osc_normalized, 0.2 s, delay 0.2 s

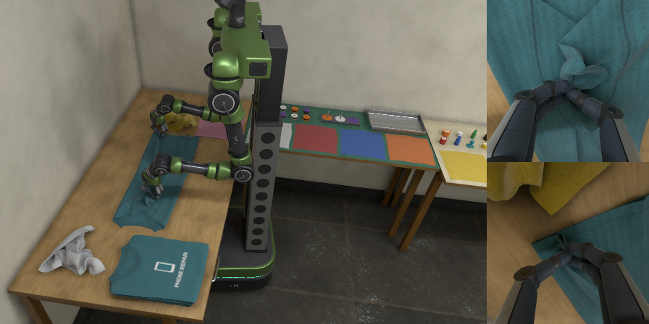R 429 -297 787, 0 0 -100, -89 46 0, 0, tips 0 -3 141, 12 8 144, -12 7 144. L 401 187 791, 0 0 -100, 90 -43 0, 0, tips 0 6 142, 12 -7 144, -12 -7 144. Base. Camera 101 1478 2113, -7 -76 -65, -100 5 5

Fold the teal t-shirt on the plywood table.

[-0.011, 0.010, -0.001, 0.000, 0.000, 0.000, 1.00, 0.000, -0.095, 0.038, 0.000, 0.075, 0.026, 0.000, 0.075, 0.025, -0.010, 0.009, -0.004, 0.000, 0.000, 0.000, 1.00, 0.000, 0.095, 0.044, 0.000, -0.076, 0.032, 0.000, -0.076, 0.032, 0.000, 0.000, 0.000]
